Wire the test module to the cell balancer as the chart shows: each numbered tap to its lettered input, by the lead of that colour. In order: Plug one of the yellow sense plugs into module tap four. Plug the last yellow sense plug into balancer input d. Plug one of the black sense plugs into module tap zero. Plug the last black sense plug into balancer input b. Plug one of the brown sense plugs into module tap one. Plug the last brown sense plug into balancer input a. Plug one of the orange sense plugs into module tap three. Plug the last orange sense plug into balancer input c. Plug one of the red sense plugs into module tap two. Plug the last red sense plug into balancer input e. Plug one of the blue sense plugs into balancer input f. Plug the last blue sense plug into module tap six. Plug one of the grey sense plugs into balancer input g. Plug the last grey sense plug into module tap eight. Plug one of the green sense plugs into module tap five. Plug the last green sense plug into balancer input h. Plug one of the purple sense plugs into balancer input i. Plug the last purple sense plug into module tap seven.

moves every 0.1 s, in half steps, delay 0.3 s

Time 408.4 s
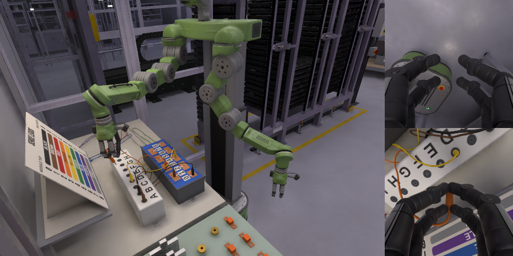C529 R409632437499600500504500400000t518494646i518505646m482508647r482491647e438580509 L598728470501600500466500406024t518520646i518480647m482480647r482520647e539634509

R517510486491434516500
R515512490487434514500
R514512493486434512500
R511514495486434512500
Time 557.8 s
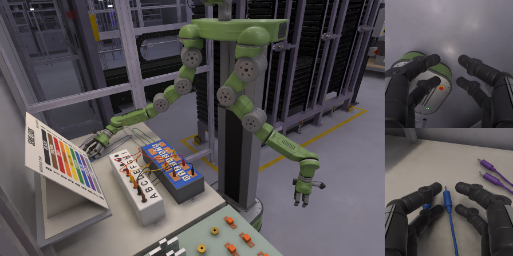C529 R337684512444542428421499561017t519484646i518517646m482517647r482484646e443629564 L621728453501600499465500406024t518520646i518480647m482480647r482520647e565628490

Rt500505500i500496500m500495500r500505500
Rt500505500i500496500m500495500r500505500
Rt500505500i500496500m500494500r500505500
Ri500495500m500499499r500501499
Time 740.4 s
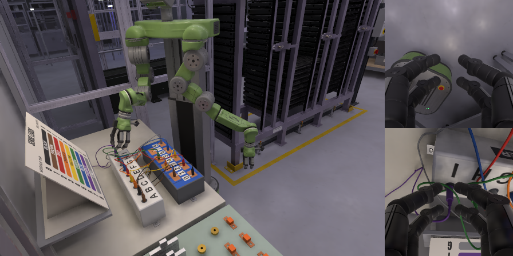C529 R394649486470590469571500430017t519483647i518516647m482517647r482484647e413617576 L571728529501600500496500400024t518520646i518480647m482480647r482520647e508624547

R432430476504536478500e464442427 Le500502500
R435442484502546472500
R438452492501550470500
R440462498498552470500
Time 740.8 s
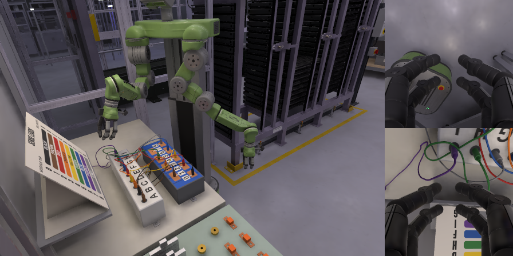C529 R384633480472592473566498425018t519483647i518517647m482517647r482483647e409609566 L571728529501600500496500400024t518520646i518480647m482480647r482520647e508624547

R441466499493554468500
R442474501488554469500
R441478502487554470500
R440482505485554471500e458490502
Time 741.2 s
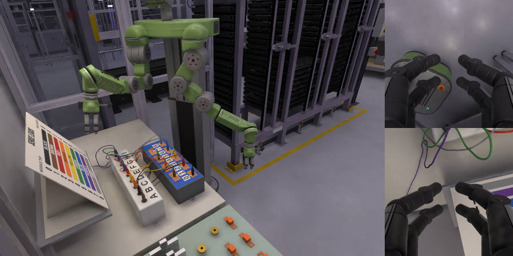C529 R371623478484597482534488407018t519483647i518517647m482517647r482483647e400595556 L571728529501600500496500400024t518520646i518480647m482480647r482520647e508624547

R440488505481554472500e460504508
R439494506479554473500e466512518
R440496508476554475500e471516525 Le500498500
R441502509474554479500e480530531 Le500496500
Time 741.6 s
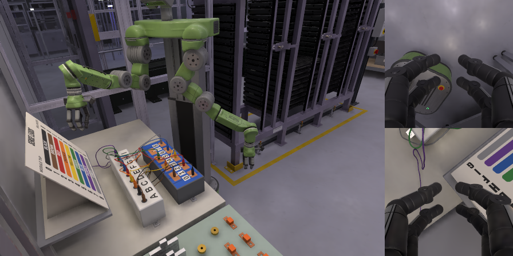C529 R359618477498597477492477403018t519483647i518517647m482517647r482483647e391588555 L571728529501600500496500400024t518520646i518480647m482480647r482520647e508625547

R440506512471554483500
R439510513470554484500
R438512516469554487500
R439514518467554491500
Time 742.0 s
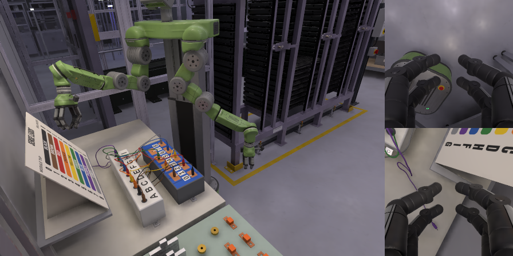C529 R346618478503592461451467419018t519483647i518517647m482517647r482483647e385592560 L571728529501600500496500400024t518520646i518480647m482480647r482520647e508625547

R439516518467554494500
R440518519466554497500
R439520520466556499500
R438522523466556504500
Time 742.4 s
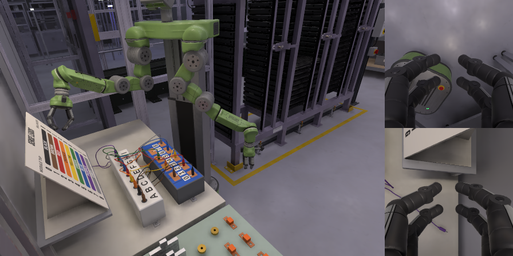C529 R331620480490579440419458458018t519483647i518517647m482517647r482483647e386603571 L571728529501600500496500400024t518520646i518480647m482480647r482520647e508625547

R438522526467554508500
R437526529467554513500
R436530530469554514500
R432534532471554518500
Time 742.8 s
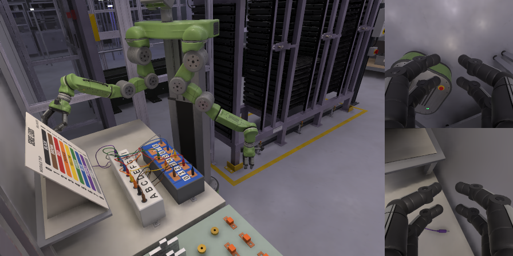C529 R319624484468566432411455497018t519483647i518517647m482517647r482483647e390611577 L571728529501600500496500400024t518520646i518480647m482480647r482520647e508625547

R427538538474552518500
R422544549476546519500
R420548560483538517500
R427556574491522511500
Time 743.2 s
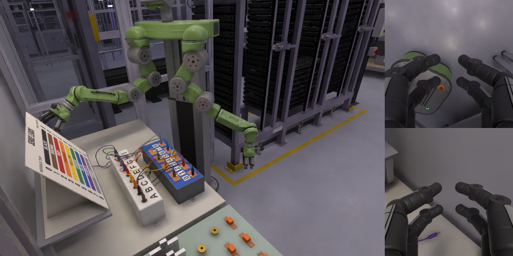C529 R302630491434545439425451545018t519483647i518517647m482517647r482483647e396622582 L571728529501600500496500400024t518520646i518480647m482480647r482520647e508625547

R435558586
R449554588
R462544579
R477530558
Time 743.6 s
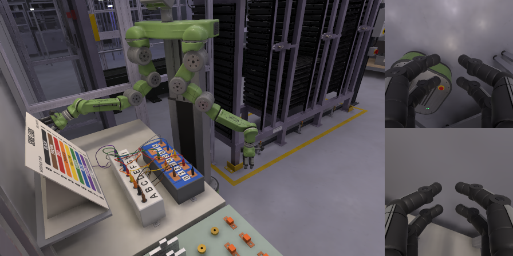C529 R288638502420533451441451564018t519483647i518517647m482517647r482483647e396627584 L571728529501600500496500400024t518520646i518480647m482480647r482520647e508625547

R487520533500502500500
R493508515
hold
hold
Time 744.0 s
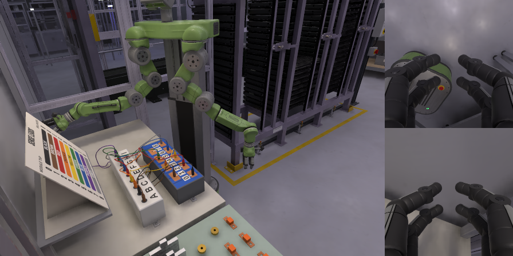C529 R279648518419533451441451564018t519483647i518517647m482517647r482483647e396629589 L571728529501600500496500400024t518520646i518480647m482480647r482520647e508625547

hold
hold
R503498501
hold
hold
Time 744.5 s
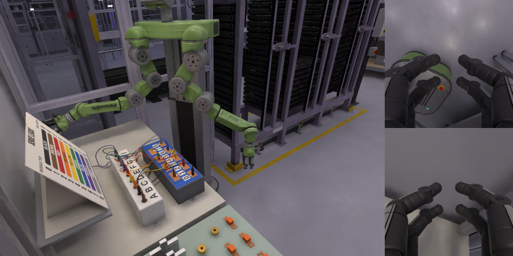C529 R278649520419533452442451565018t519483647i518517647m482517647r482483647e396629589 L571728529501600500496500400024t518520646i518480647m482480647r482520647e508625547

hold
B502504500
B507514500
B513528499
R507496493501500502500 B519540498
